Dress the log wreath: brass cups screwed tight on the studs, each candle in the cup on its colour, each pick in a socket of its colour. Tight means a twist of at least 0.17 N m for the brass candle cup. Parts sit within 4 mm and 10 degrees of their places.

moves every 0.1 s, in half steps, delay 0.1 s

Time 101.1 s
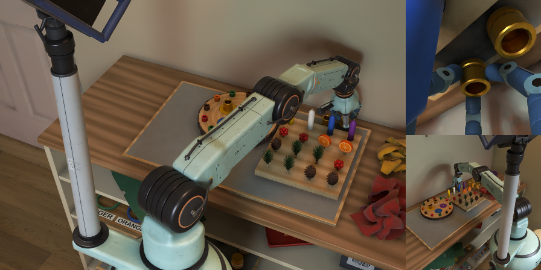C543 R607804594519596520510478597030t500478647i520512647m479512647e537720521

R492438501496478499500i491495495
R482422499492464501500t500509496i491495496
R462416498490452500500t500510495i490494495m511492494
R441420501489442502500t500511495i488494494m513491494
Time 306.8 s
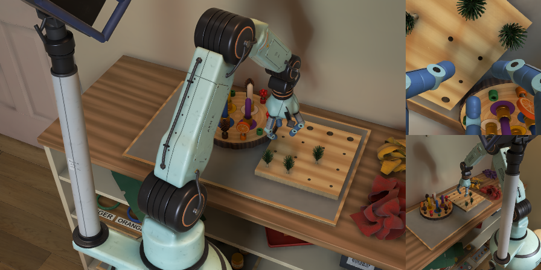C543 R549778551504600505407502538044t500470646i526515647m474515647e505657498

R522544427493516507500
R513552454495510503500
R505550479
R501540496498502500500
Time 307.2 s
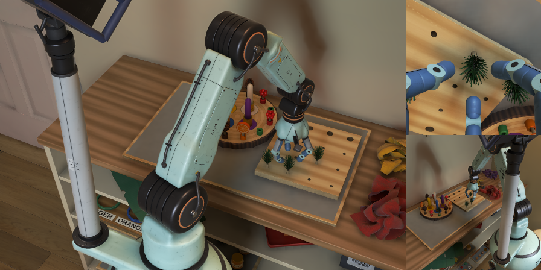C543 R553788536500600501412500547044t500470646i526515647m474515647e511658496

R500522500
hold
R500500500
hold
Rt500504500i496497500m504498500
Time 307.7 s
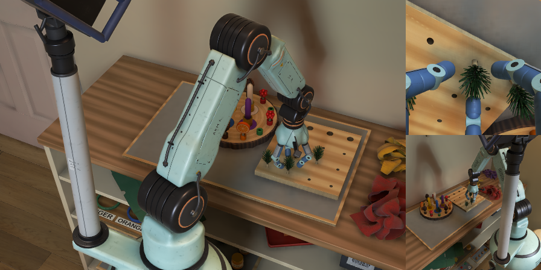C543 R553792536500600500412500547044t500470646i526515647m474515647e514661499

R500500502
Rt500504500i496497500m504498500
R498500502t500504500i495497500m504498500
Rt500504500i495498500m504498500
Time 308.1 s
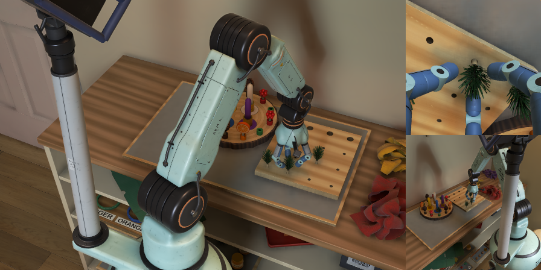C543 R553792537500600500412500547035t500474646i522512647m478513647e514661499

Rt500504500i495498500m504497500
Rt500504500i495497500m504497500
Rt500500501i499499500m501500500
R500496500t500503498i495497497m505497497
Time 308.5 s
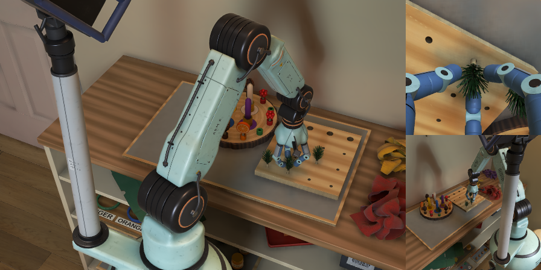C543 R552792537500600500412500547028t500477647i518510647m481511647e513661499

R500480500t500507497i490494495m510495495
R499462504t500510495i487493493m513493493
R499448522500496500500m512494495
R496444548500490500500
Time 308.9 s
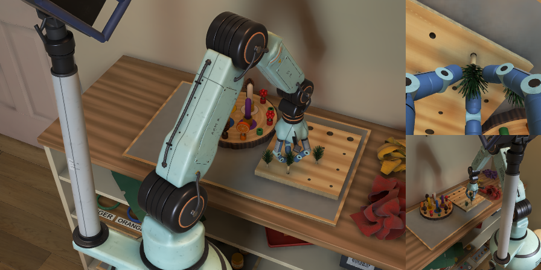C543 R552787537500600500412500547025t500478646i517509646m482510646e512659497

R494452574500486500500t500508497
R491460592500486500500
R491468598500486502500m512493494
R490472600502486502500
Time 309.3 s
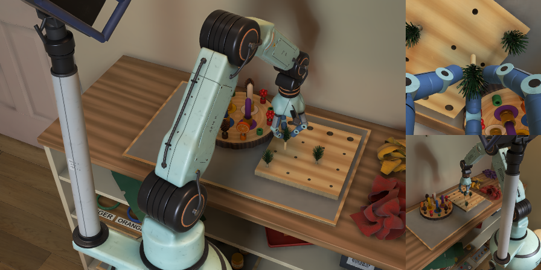C543 R551777552501600500408501539025t500479646i517510646m482511646e508659500

R492472600502486500500
R492472600502486500500
R490474600500488500500
R492476602500488500500
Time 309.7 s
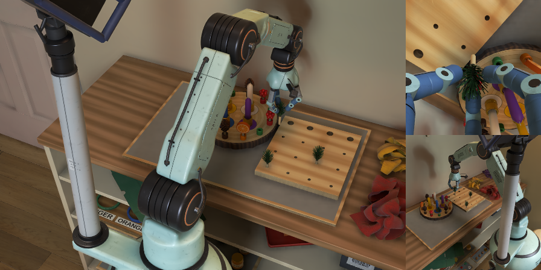C543 R549770574500600500404500529025t500478646i517510646m482510646e508666509

R492486602502488500500
R492498600502490500500
R492524590502492500500
R495550572502494498500
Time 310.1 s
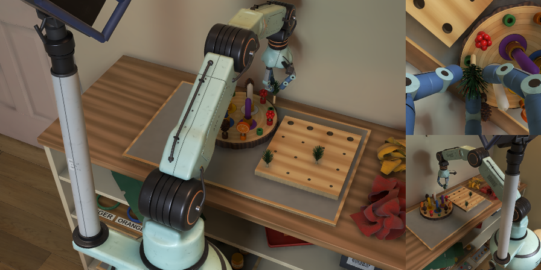C543 R547768599500600499402500520025t500478646i516510646m482510646e509681522

R497554542502496498500
R499546518
R501524504
R500510500
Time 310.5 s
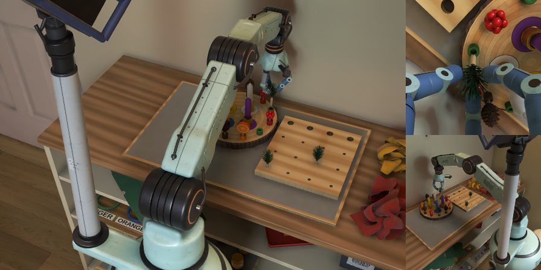C543 R547778607500600500402500517025t500478646i516510646m482510646e510694530

hold
hold
R500506498
R500514498
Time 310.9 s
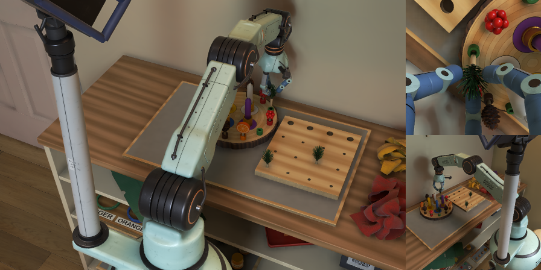C543 R547779607500600500402500517025t500478646i516510646m482510646e510694530

R500516498
R500518498
R500518500
R500520502
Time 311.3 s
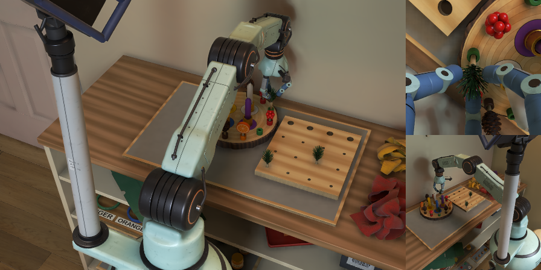C543 R547783606500600500402500517025t500478646i517510646m482510646e511695531

R498522500
R498520500
R500512500
Ri489493494m511494495
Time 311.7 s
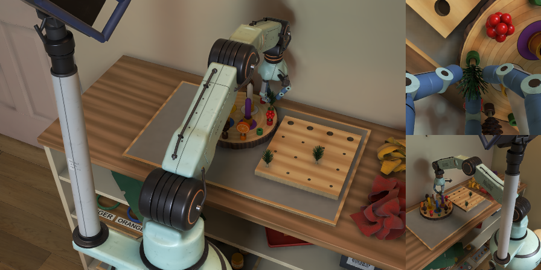C543 R547786606500600500402500517025t500478646i516509646m482510646e511697531

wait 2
R500502500t500504499i494497498m506497498
R500500500t500501500i499500500m501500500
R500498500t500498500i502501500m498501500
R500494500t500496500i503502500m497502500
R500476500t500492500i508505500m493504500
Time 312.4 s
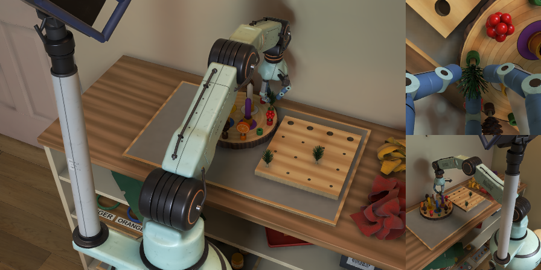C543 R547786606500600500402500517028t500477646i518510647m481511646e511696531

R499454494i508505500
R496452463502504500500t500497500
R491462428504506501500
R485482402504508499500i501500500
